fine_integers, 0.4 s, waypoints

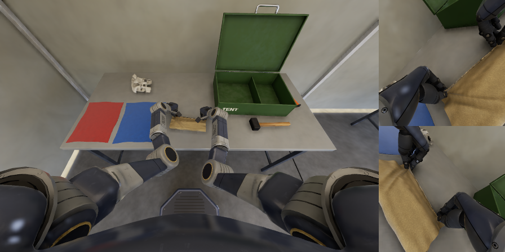R 617 -93 19, 8 3 -100, 94 33 9, 0, tips 13 45 124, 19 53 126, 3 50 126, -12 47 122, -28 49 109. L 653 100 18, 8 -4 -100, -93 35 -8, 0, tips 14 -39 125, 20 -49 125, 4 -48 126, -13 -47 121, -28 -49 109. Base. Head 0 57. Camera 105 0 724, 54 0 -84, 0 -100 0
61723,-9313,1858,17815,25211,1123,0,1350,4504,12421,1925,5343,12643,332,5013,12633,-1237,4715,12170,-2773,4884,10948,65327,9984,1819,-17592,25484,-1124,0,1369,-3901,12525,2016,-4885,12502,425,-4817,12584,-1254,-4697,12141,-2786,-4888,10949,0,0,0,0,9959

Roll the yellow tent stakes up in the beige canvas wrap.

61839,-9474,1708,17730,24930,1521,0,1511,4247,12323,2057,5398,12546,435,5415,12484,-1237,5428,12169,-2820,5598,10946,65439,10101,1685,-17505,25187,-1505,0,1527,-4256,12321,2084,-5305,12514,421,-5381,12528,-1253,-5460,12139,-2783,-5701,10947,-28,5,0,30,9943
